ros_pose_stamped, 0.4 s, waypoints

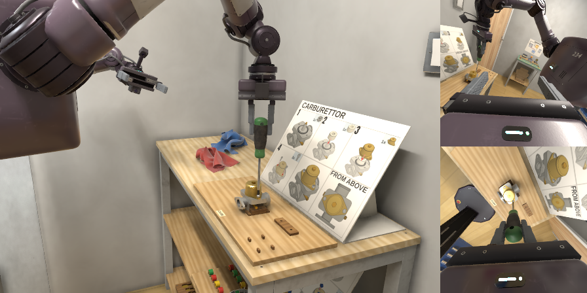R 532 -173 236, -8 -10 -99, 74 -67 1, 32. L 391 178 327, -14 -99 -7, -94 11 33, 110. Base. Camera -20 -769 427, 56 78 -28, 81 -58 1
right_pose: {position: {x: 0.5323, y: -0.1729, z: 0.2364}, orientation: {x: 0.913, y: 0.403, z: -0.058, w: 0.030}}
right_gripper: {position: 0.0322}
left_pose: {position: {x: 0.3909, y: 0.1782, z: 0.3267}, orientation: {x: 0.564, y: -0.466, z: 0.354, w: 0.584}}
left_gripper: {position: 0.1100}
base: {forward: 0.0000, left: 0.0000, turn_left: 0.000}

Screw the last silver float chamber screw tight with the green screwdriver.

right_pose: {position: {x: 0.5308, y: -0.1724, z: 0.2339}, orientation: {x: 0.753, y: 0.654, z: -0.047, w: 0.044}}
right_gripper: {position: 0.0000}
left_pose: {position: {x: 0.3910, y: 0.1780, z: 0.3265}, orientation: {x: 0.564, y: -0.465, z: 0.354, w: 0.583}}
base: {forward: -0.0001, left: 0.0000, turn_left: 0.000}
